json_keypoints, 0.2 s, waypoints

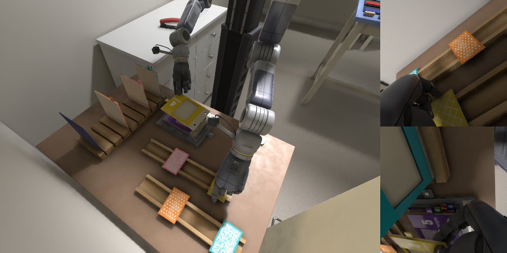R 353 13 84, 71 70 -5, -1 -6 -100, 0, tips 14 39 124, 23 53 125, 7 54 126, -10 43 56, -22 42 51. L 527 337 21, 0 0 -100, -98 -18 0, 57, tips 15 3 125, 15 -95 126, 6 -44 68, -10 -41 61, -22 -40 55. Base. Camera 742 383 571, -48 -38 -79, -63 77 1
{"right": {"points": [267.2, -70.9, 90.1, 353.0, 13.4, 94.2, 352.7, 12.3, 74.2], "thumb": [14.5, 38.5, 123.9], "index": [23.1, 52.8, 125.4], "middle": [6.7, 53.8, 125.5], "ring": [-9.8, 42.7, 55.9], "little": [-22.1, 41.8, 50.6]}, "left": {"points": [527.0, 336.8, 140.7, 488.4, 330.3, 20.8, 564.6, 344.4, 20.6], "thumb": [15.1, 2.9, 124.5], "index": [14.8, -94.9, 125.8], "middle": [6.1, -44.1, 68.4], "ring": [-9.6, -41.0, 60.5], "little": [-21.8, -40.2, 55.1]}, "base": [0.0, 0.0, 0.000]}

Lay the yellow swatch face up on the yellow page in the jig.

{"right": {"points": [267.3, -70.9, 90.2, 353.1, 13.5, 94.5, 352.8, 12.4, 74.5], "thumb": [17.0, 58.3, 115.5], "index": [21.1, 43.4, 121.6], "middle": [5.8, 45.6, 121.7], "ring": [-9.9, 42.9, 55.9], "little": [-21.5, 41.0, 51.1]}, "left": {"points": [525.7, 337.7, 141.6, 495.3, 331.7, 21.5, 556.9, 343.2, 21.7], "thumb": [15.1, -1.4, 125.7], "index": [14.9, -91.0, 126.5], "middle": [6.2, -44.2, 68.4], "ring": [-10.5, -40.5, 60.8], "little": [-21.4, -40.2, 55.9]}, "base": [0.6, -0.6, 0.000]}
